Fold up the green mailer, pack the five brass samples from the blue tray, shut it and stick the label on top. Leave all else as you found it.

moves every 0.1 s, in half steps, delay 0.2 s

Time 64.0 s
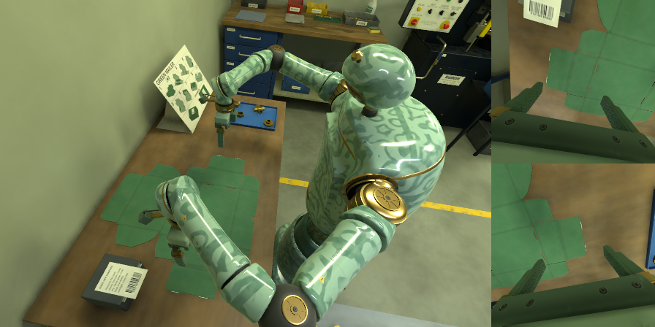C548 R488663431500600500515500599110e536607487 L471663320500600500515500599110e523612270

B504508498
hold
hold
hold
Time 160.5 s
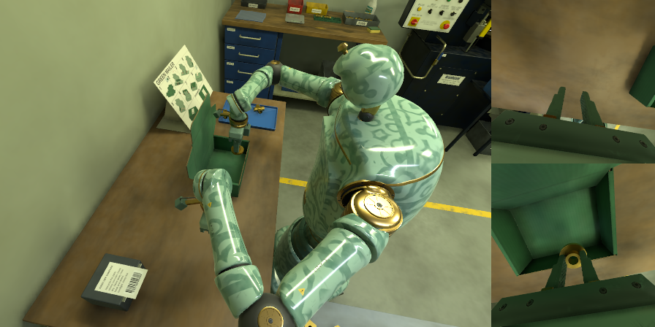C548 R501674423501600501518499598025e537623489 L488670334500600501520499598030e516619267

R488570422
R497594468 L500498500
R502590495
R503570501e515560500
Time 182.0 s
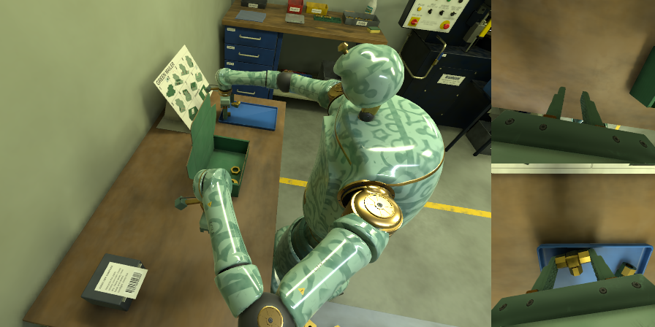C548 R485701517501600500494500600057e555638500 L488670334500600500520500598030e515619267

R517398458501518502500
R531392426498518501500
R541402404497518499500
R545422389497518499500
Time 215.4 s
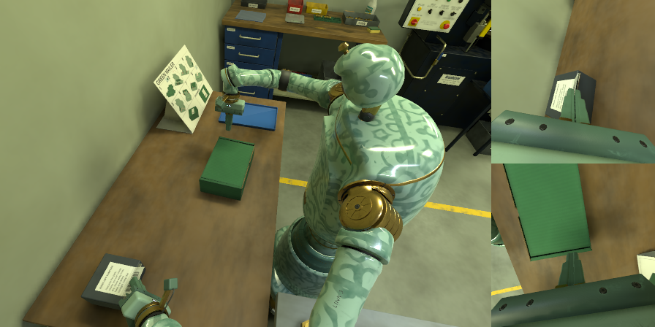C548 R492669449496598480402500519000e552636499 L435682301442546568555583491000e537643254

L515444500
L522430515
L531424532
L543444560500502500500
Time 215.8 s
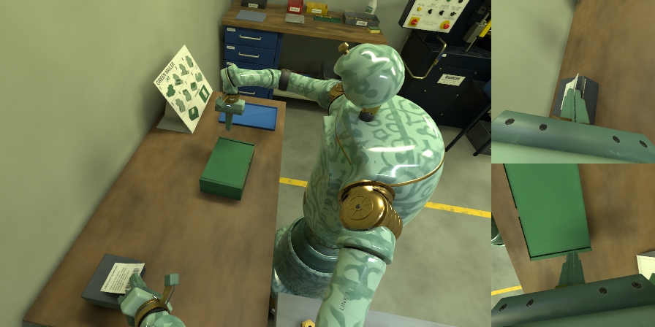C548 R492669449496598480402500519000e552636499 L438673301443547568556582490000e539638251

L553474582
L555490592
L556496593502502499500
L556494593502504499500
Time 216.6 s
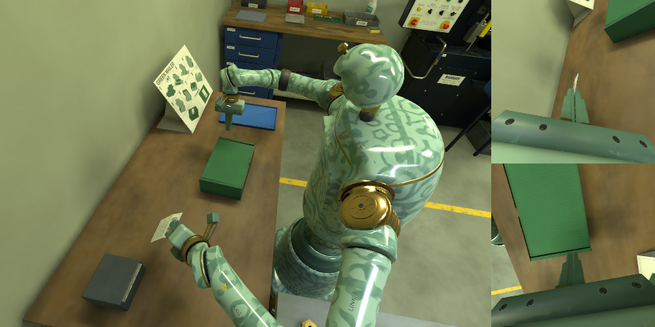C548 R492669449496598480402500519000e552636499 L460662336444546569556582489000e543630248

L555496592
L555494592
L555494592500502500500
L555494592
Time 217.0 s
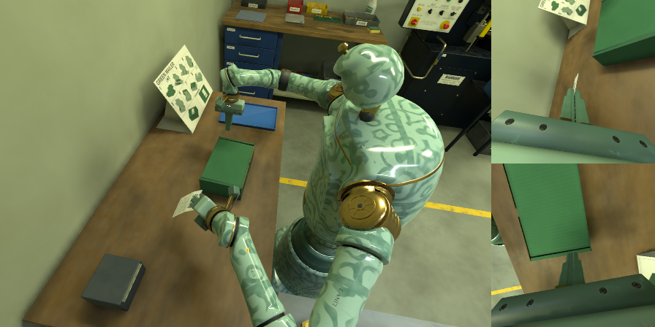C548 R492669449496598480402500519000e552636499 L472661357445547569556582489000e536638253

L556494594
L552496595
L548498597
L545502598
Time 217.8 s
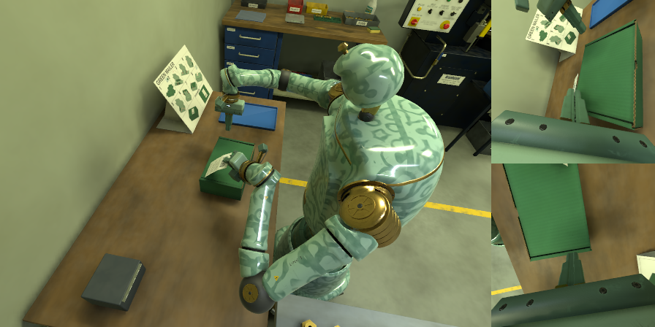C548 R492669449496598480402500519000e552636499 L493661399446547570555582488000e518662291

L527504573500502500500
L522502556
L516502541e499500542
L510502522
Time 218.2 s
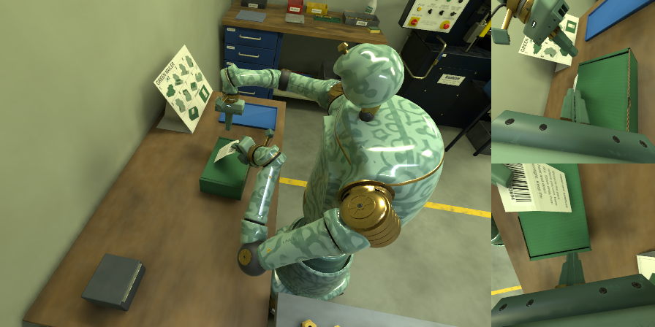C548 R492669449496598480402500519000e552636499 L499662418447547571555582487000e516668313

hold
hold
hold
R502504475500502500500 L503514501
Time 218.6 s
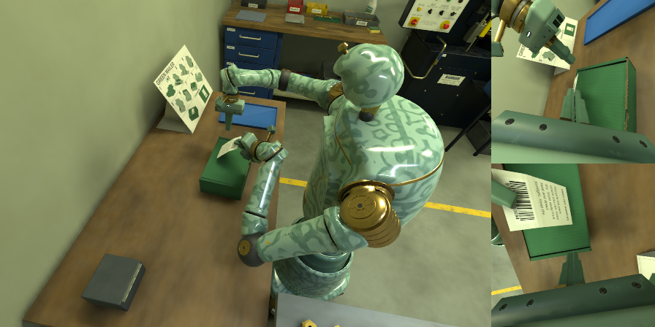C548 R492669449496598480402500519000e552636499 L501663422447547571555582487000e516668319

R501512447 L504530500
R498520425500502500500 L507536497
R498526414500502500500 L509536496
R496528421500502500500 L514536496
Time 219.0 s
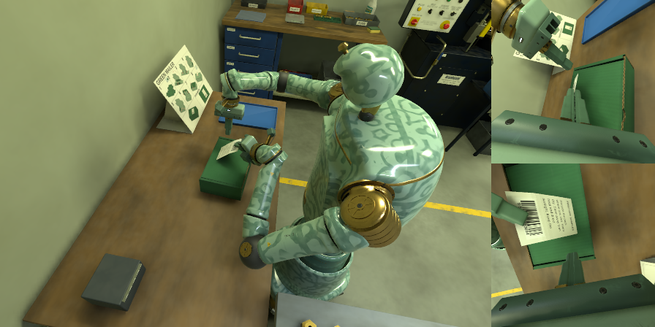C548 R492671442496598480402500520000e549637497 L501667422447547571555582487000e517669318

R494528437500502500500 L517536495
R495524454498504501500e483526470 L518532497
R496518471 L515528495
R499524487 L512524497
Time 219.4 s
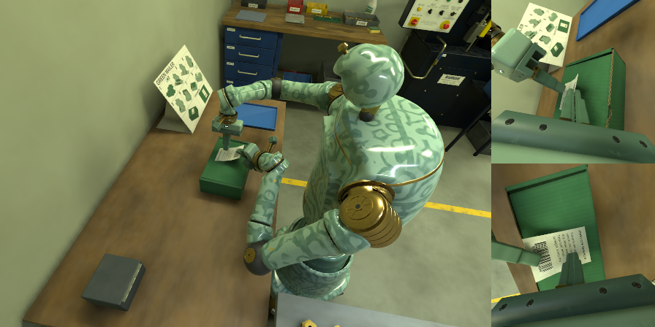C548 R490677426496598480402501522000e542641488 L504675421447547571555582487000e521673315

R500530496 L508518499
R502530499 L504510500
R502522499 L504502498
R502520499
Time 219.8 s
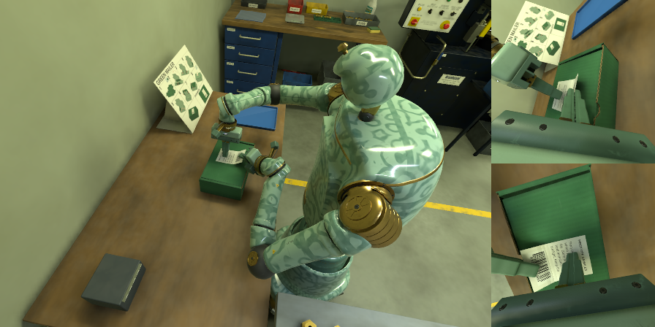C548 R490682423496598480403501523000e541646485 L506680421447546571555583487000e523675314

hold
hold
hold
L502498499501502497510
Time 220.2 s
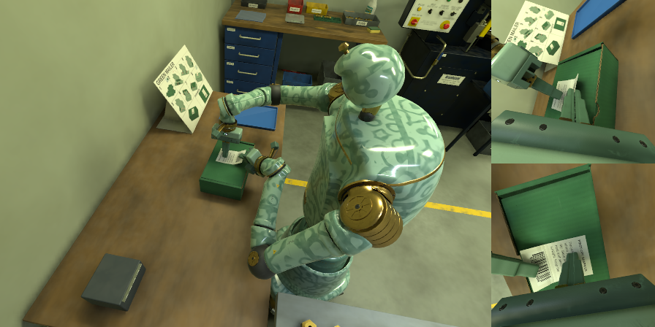C548 R490683423495598480403500523000e541646485 L506680421446546571555583487000e524675314

L502498499501502497509
hold
L504496498500500500500
L508492494
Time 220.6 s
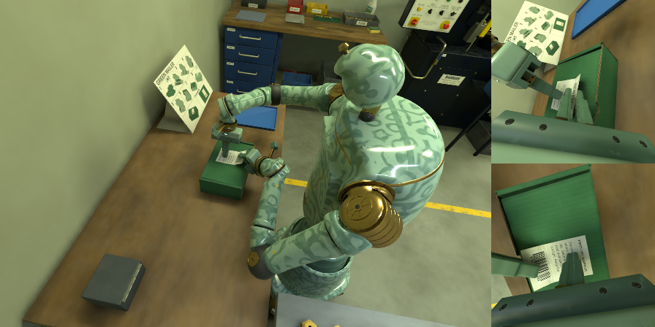C548 R490683423495598480403500523000e541646485 L506680421447547571555582487008e523675313

R502520499 L511488484
L515482474
L522478466
L515474465499500492500
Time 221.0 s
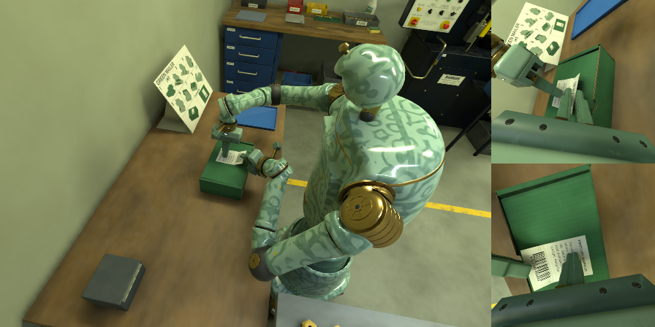C548 R490683423495598480403500523000e541647485 L509678418447547571555582487009e524676312

L502472469494500476500
R506508499499500498540 L488466466492500466500e469470494
R516484497499500498540 L482458460491500465500e459456485
R524476494499500498540 L477454453491500465500
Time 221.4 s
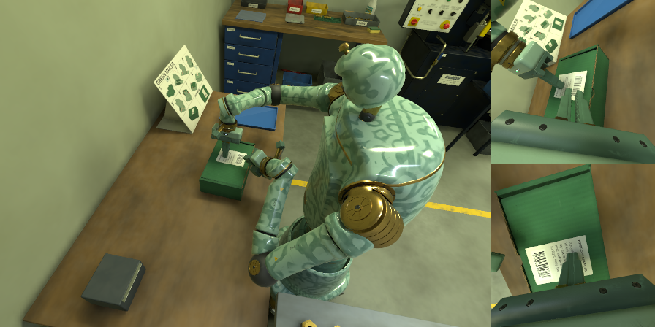C548 R490683423495598480403500523000e541647485 L511672411453554570564575485009e524675309

R525482493500500500533 L470458450490500463500
R522504495 L462466449490500463540
R510522498 L454472450490500463540
R504528500 L450476450493500468540
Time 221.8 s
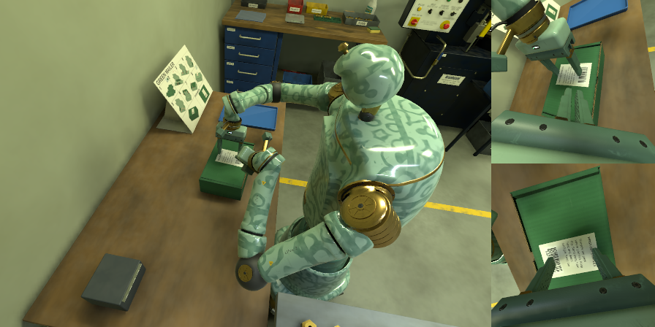C548 R495680422495598480403500523070e542644487 L505663400469569566582554481009e515664304

R502524499 L450476450495500478523
R502522499 L450480450497500488500
L447482453e505484465
L449482457e505490472
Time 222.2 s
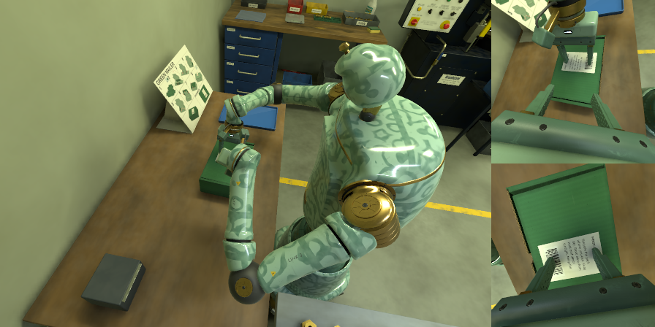C548 R495683422494598480403498523070e543647487 L495658389484577562591536479070e511653294

L457486462
L465488469
L475492478500500500500
L484496489
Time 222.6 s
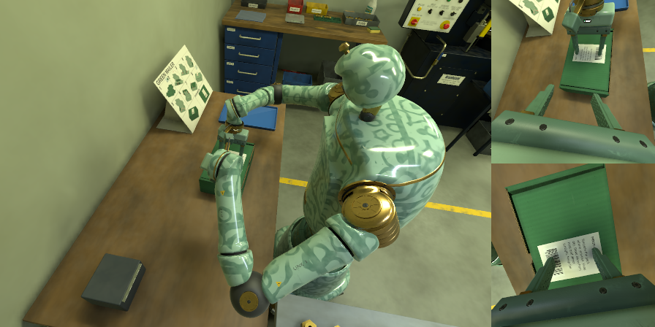C548 R495683422493598481403498523070e544647487 L485654380485577562591535479070e512650287

L492498497
hold
hold
hold
hold
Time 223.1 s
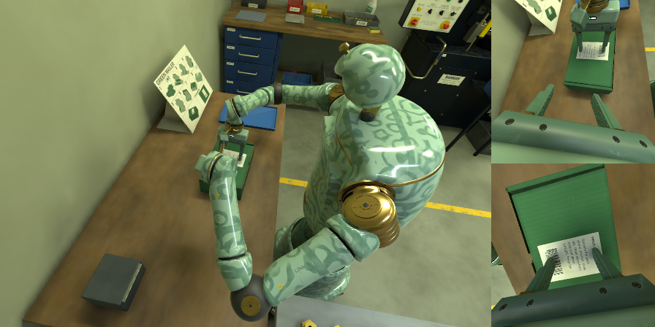C548 R495683422493598481403498523070e544647487 L483653377485577562591535479070e512649285

L496502502
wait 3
R503494501
R502468506
R506438524
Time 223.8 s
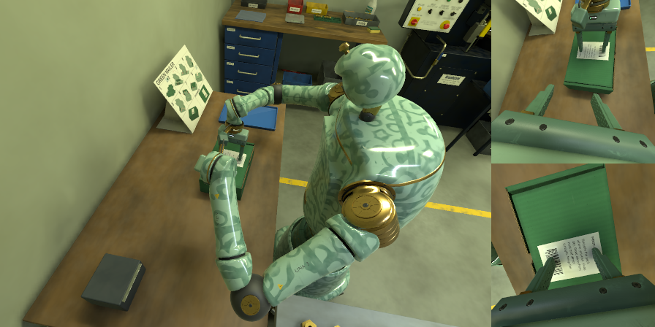C548 R495683422493598481403498523070e544647487 L482654377485577562591535479070e512649285

R514426546e512454532
R517438569
R520456585
R523464593
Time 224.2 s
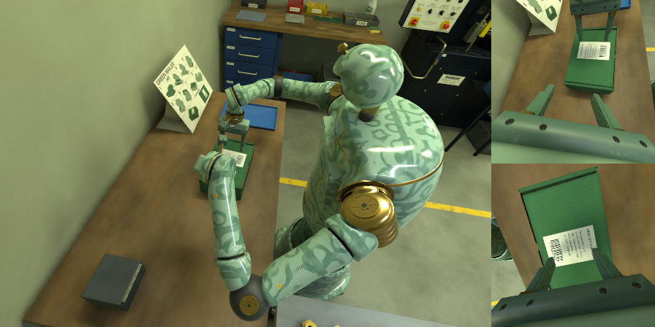C548 R497672427495598480403500523070e544639492 L482654378485577562591535479070e512649285

R523464593
R521468583
R517474569
R511482550
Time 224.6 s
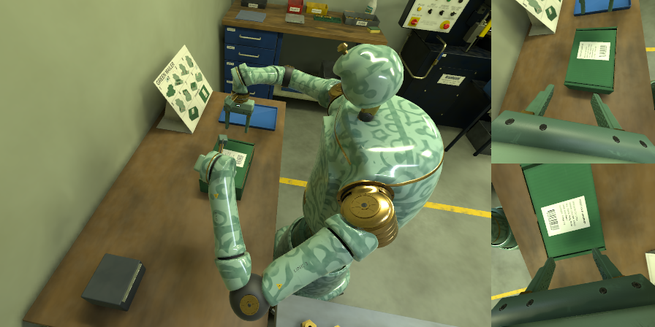C548 R501663446495598479403500523070e556632503 L482654378485577562591535479070e512649285

R508486534502500499500
R505492517 L500500500
hold
hold
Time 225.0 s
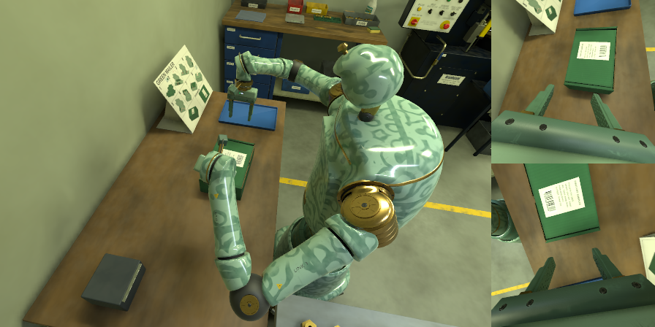C548 R504659458495598480403500523070e564629507 L482654378485577562591535479070e512649285

hold
R500500500
hold
hold
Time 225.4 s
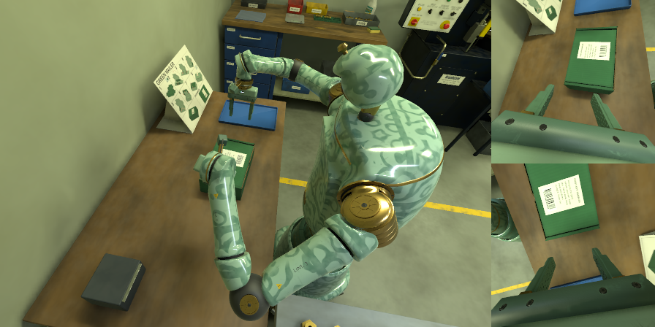C548 R504659458495598480403500523070e564628507 L482654378485577562591535479070e512649285

hold
hold
hold
hold
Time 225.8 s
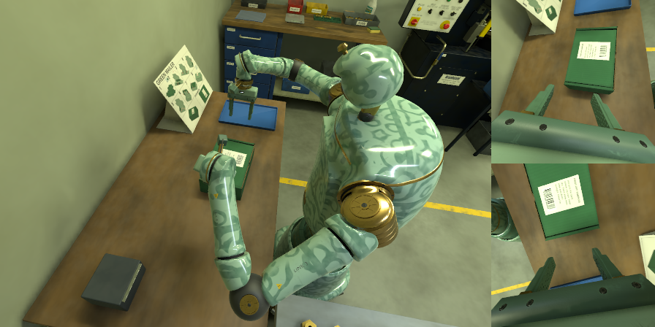C548 R504659459495598480403500523070e564628507 L482654378485577562591535479070e512649285

done
